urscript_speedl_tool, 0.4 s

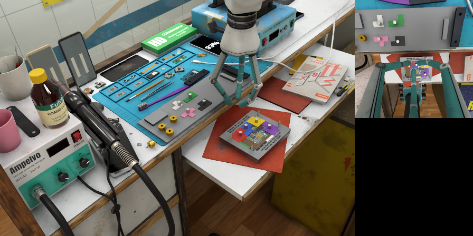R 104 524 661, -2 100 0, 97 1 22, 20, tips 0 -16 199, 14 8 200, -15 8 200. Base. Camera 1339, -5 65 76, 100 8 0

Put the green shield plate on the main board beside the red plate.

speedl(in_tool([0.107, -0.103, -0.016, -0.02, -0.03, -1.42]), a=5)
rq_move(226)
set_thumb([0.000, 0.000, 0.000])
set_index([0.000, 0.000, 0.000])
set_middle([0.000, 0.000, 0.000])
set_base([0.000, 0.000, 0.000])
